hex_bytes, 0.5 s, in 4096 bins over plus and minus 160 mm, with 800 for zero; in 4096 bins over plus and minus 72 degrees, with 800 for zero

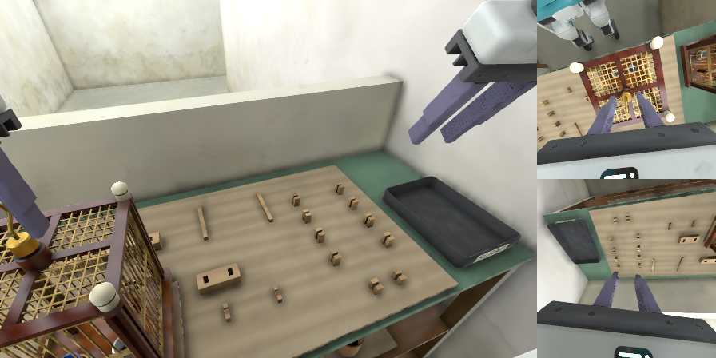R 235 161 323, -5 87 49, -100 0 -9, 39. L -315 233 207, 0 100 0, -97 0 -22, 48. Base. Head -25 37. Camera 589, 0 60 80, 100 0 0

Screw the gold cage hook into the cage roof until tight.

800800800800800800B2F7FF7FC8018007FF805F21800800800800800
